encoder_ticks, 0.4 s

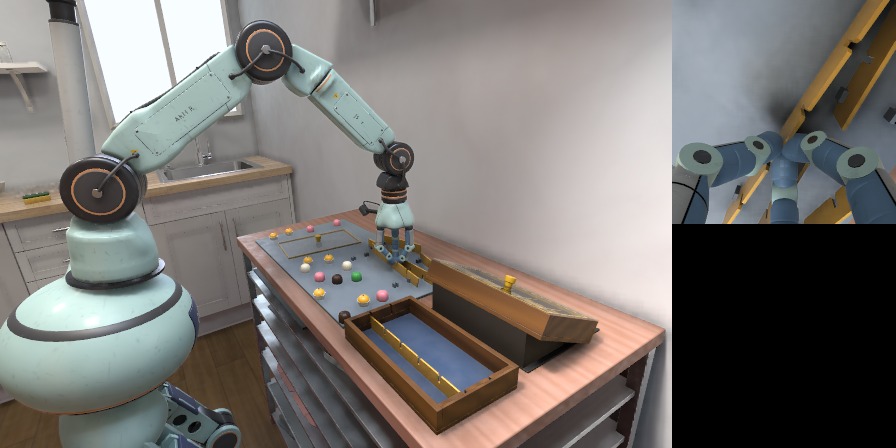R joints 11 43 86 2 44 -4, 541 -109 37, -1 0 -100, 99 -14 -1, 0, tips 0 -9 146, 5 4 146, -5 4 145. Torso joints 279. Base. Camera 28 -789 425, 44 84 -32, 87 -48 -8
2173,2537,3029,2070,2546,2002,0,0,-9,146,5,4,146,-5,4,145,279,0,0,2048

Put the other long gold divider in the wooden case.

2173,2524,3030,2070,2558,2001,23,0,12,132,-20,-12,123,21,-11,123,279,0,0,2048
